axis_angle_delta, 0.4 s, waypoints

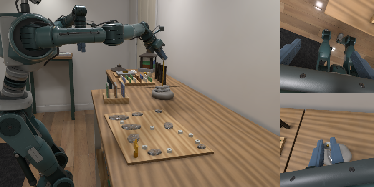R 702 -99 224, 69 13 -71, 19 -98 0, 15. L 309 170 250, 0 0 -100, 0 -100 0, 110. Base. Camera 19 -1359 387, 39 89 -25, 92 -39 2

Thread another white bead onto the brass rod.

right position: 0.0 -0.1 -7.3; gripper: 0.0
left position: 0.0 0.0 0.0
base: 0.0 0.0 0.0
